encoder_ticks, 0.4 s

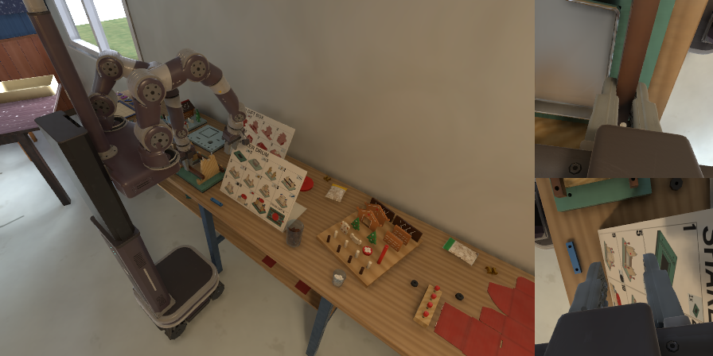R joints 11 7 58 85 31 37 -127, 397 -188 254, 0 31 -95, 100 0 0, 36. L joints -30 30 68 81 8 2 -67, 295 50 82, -1 0 -100, -100 1 1, 15. Torso joints 922. Base. Camera -300 -1008 993, 58 49 -65, 65 -76 0
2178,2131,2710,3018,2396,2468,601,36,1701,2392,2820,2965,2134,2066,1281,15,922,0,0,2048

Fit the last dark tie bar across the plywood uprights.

2178,2132,2710,3017,2396,2468,601,36,1701,2416,2795,2981,2131,2047,1284,0,922,0,0,2048
